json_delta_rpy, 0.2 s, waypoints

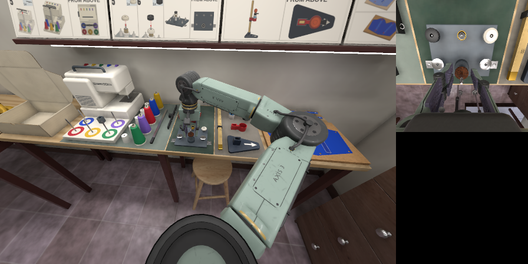R 695 64 69, 0 0 -100, -5 -100 0, 39. Camera 238 5 513, 72 4 -69, 6 -100 0

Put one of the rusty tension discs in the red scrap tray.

{"arm": {"position": {"x": -0.1, "y": 0.0, "z": 0.0}, "rotation": {"roll": 0.2, "pitch": 0.0, "yaw": 0.0}}}
